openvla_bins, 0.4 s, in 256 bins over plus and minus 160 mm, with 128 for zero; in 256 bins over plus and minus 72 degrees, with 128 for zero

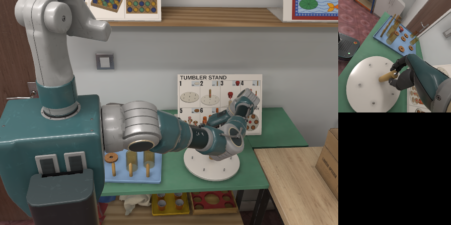R 194 111 1334, -4 83 55, -99 -9 8, 18, tips 15 29 125, 24 63 126, 6 62 125, -10 43 56, -22 42 51. Base. Camera 1867, 4 -83 -56

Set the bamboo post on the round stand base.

127 130 129 128 145 139 9 128 127 128 128 129 128 127 129 129 128 128 128 128 128 128 128 128 128
